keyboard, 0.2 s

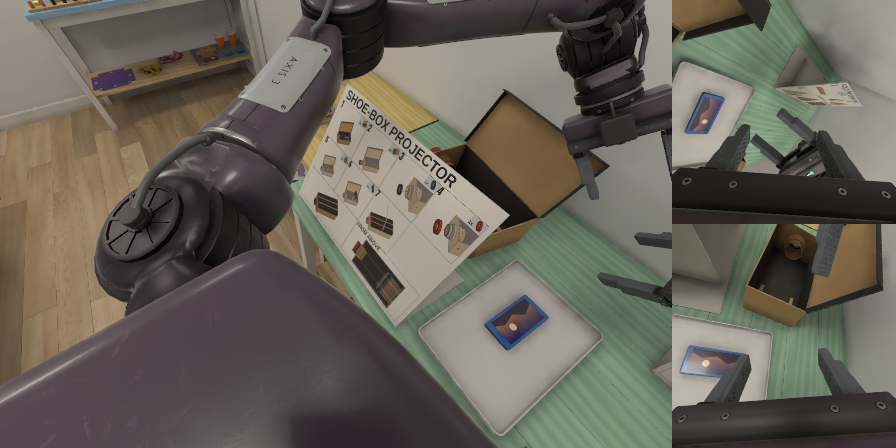R 443 387 212, -16 74 65, 71 -37 60, 76. L 435 309 297, 45 69 -57, 67 -68 -29, 75. Base. Head 54 54. Camera 1346, 0 81 59, 100 1 0

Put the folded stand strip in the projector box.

B -2 -23 -0.3
